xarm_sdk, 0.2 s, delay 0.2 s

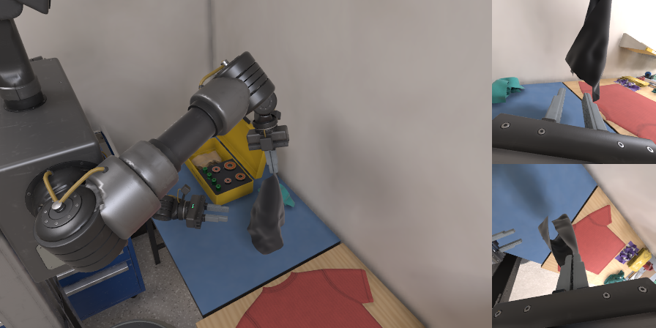R 582 -55 390, 6 -33 -94, 75 -60 26, 2. L 468 38 163, 81 -58 -3, -58 -81 -2, 30. Base. Camera 88 -672 1072, 41 64 -65, 85 -52 3
right.set_servo_cartesian([581.7, -54.6, 390.0, 164.5, 12.6, 48.0])
right.set_gripper_position(12)
left.set_servo_cartesian([468.1, 38.5, 163.1, -148.2, -87.6, -67.4])
left.set_gripper_position(231)
base.move(0.0, 0.0, 0.0)

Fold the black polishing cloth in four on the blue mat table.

right.set_servo_cartesian([581.7, -54.9, 390.0, 164.5, 12.6, 47.9])
right.set_gripper_position(0)
left.set_servo_cartesian([488.4, 14.4, 143.4, -0.8, -81.3, -207.9])
